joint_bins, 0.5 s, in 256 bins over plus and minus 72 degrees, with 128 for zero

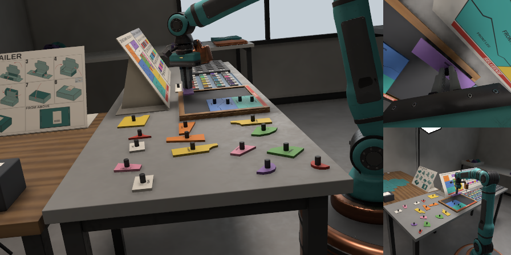R joints 12 6 103 0 71 99, 693 -131 63, 0 0 -100, 93 -36 0, 11. Camera 377 1248 331, 21 -93 -30, -98 -19 -9

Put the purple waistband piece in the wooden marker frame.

128 128 129 128 127 128 18
